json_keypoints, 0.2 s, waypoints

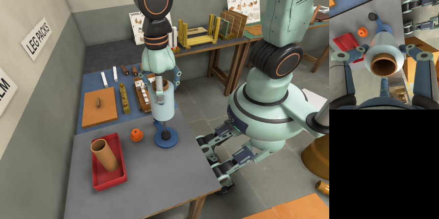R 378 -1 262, 0 0 -100, -68 73 0, 75, tips 0 -46 146, 39 23 147, -39 23 146. Base. Camera 466 388 578, -17 -69 -71, -95 30 -7
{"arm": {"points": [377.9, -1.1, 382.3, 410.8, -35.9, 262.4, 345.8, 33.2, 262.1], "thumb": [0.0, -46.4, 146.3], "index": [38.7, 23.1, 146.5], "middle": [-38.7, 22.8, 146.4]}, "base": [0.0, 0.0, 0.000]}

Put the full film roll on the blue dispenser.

{"arm": {"points": [377.7, -1.1, 335.3, 405.7, -30.5, 215.5, 350.9, 27.8, 215.1], "thumb": [0.0, -25.6, 141.6], "index": [12.8, 8.8, 139.3], "middle": [-13.5, 6.9, 138.4]}, "base": [-0.1, 0.0, 0.000]}
